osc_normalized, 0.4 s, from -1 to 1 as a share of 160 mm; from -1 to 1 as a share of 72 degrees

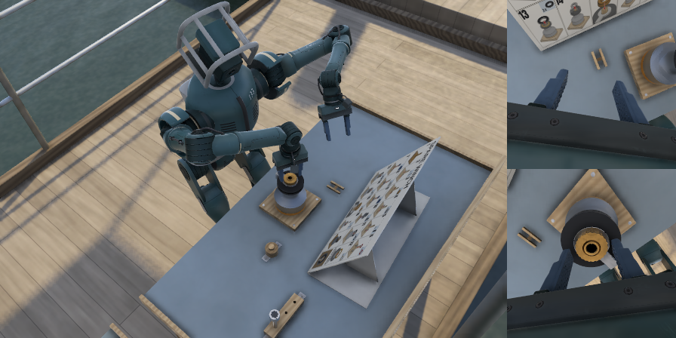R 384 -9 188, 0 0 -100, -39 -92 0, 57. L 389 235 208, 45 -21 -87, -44 -90 -1, 65. Base. Camera 1083 -711 1458, -50 39 -78, 67 74 -7

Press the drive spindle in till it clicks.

[0.211, -0.276, 0.083, -0.017, -0.052, 0.006, 0.02, 0.000, 0.000, 0.000, 0.000, 0.000, 0.000, -0.19, 0.000, 0.000, 0.000]
